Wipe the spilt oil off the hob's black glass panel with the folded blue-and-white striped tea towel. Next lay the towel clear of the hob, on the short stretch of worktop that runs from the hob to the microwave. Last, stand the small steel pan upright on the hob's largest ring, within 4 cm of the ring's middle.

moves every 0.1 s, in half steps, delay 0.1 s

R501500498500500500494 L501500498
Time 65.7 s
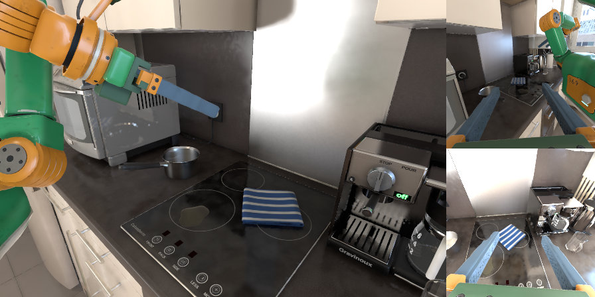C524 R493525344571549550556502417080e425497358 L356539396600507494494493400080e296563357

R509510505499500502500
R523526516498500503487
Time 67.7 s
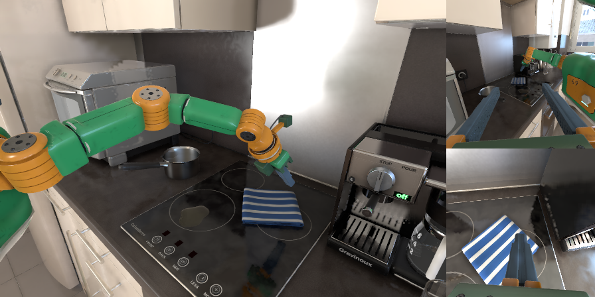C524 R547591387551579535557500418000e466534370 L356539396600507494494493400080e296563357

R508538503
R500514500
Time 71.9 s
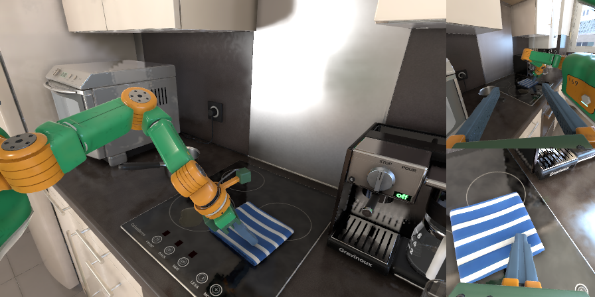C524 R520609356556581516527500404000e456536378 L356539396600507494494493400080e296563357

hold
hold
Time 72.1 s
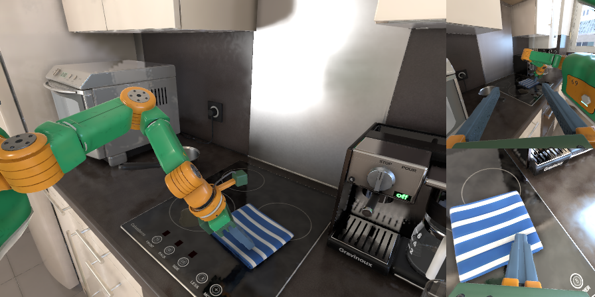C524 R518609353556581514524500403000e456536378 L356539396600507494494493400080e296563357

hold
R505488504502496501500
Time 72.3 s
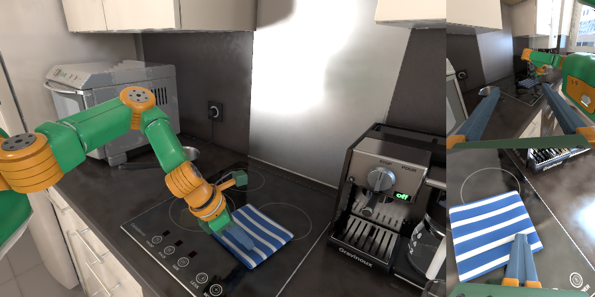C524 R518609353556582514523500403000e456536379 L356539396600507494494493400080e296563357

R511476511502490501500e506478492
R523480523500480500500
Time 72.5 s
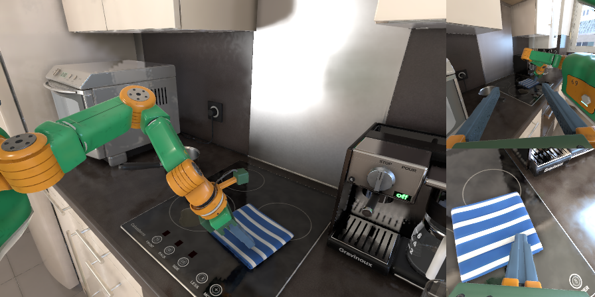C524 R519607354555582515525501403000e456535378 L356539396600507494494493400080e296563357

R532492533500470497500
R536502538502468497500
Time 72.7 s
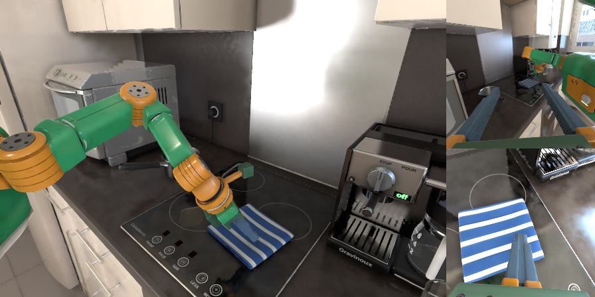C524 R522606357554582519534500406000e457533377 L356539396600507494494493400080e296562357

R531508535502472497500
R521516522501482498500
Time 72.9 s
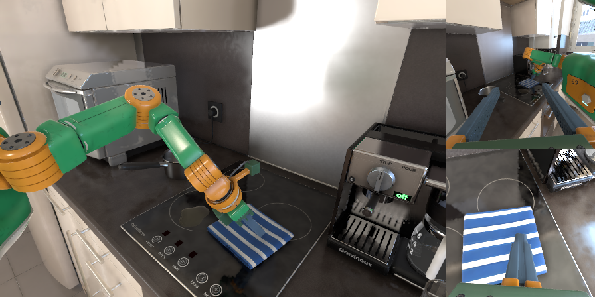C524 R526606361552581526544501410000e460535376 L356539396600507494494493400080e296563357

R507522508501492498500
R487516497
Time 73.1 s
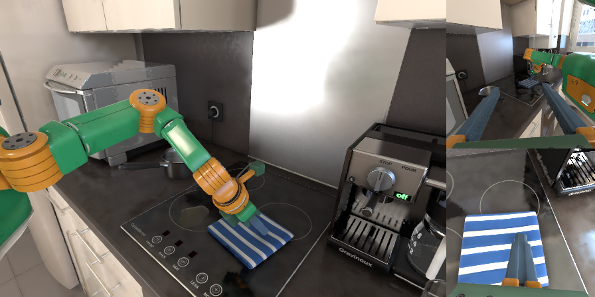C524 R528608363550581529549500413000e462536375 L356539396600507494494493400080e296563357

R469506491
R460506489499500502500
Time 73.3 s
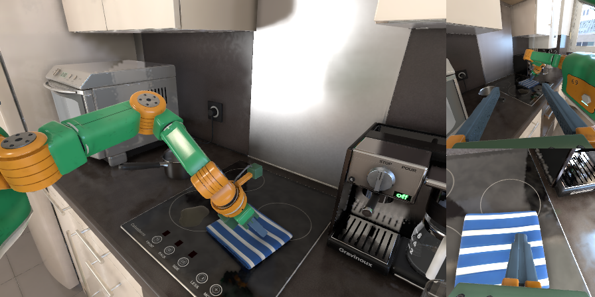C524 R526609363552580530549500413000e462538375 L356539396600507494494493400080e296562357

R456506488
R455506490499498504500
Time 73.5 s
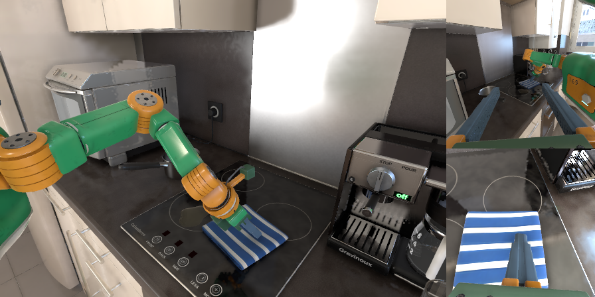C524 R522609362552580529549500413000e460537376 L356539396600507494494493400080e296563357

R455506493e489492504
R457506497498496506500
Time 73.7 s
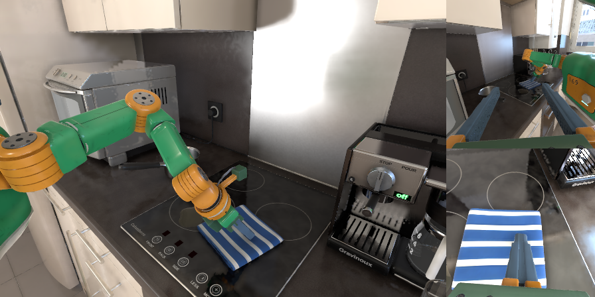C524 R518609361552580530550500413000e458537377 L356539396600507494494493400080e296563357

R459506501498494506500
R462506506499494504500
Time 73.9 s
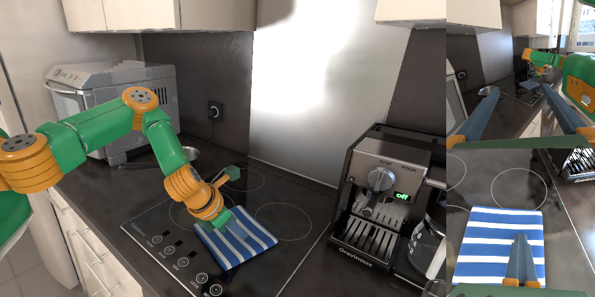C524 R514609361551581530551500414000e457536378 L356539396600507494494493400080e296563357

R464506510499494504500
R467506512499492504500
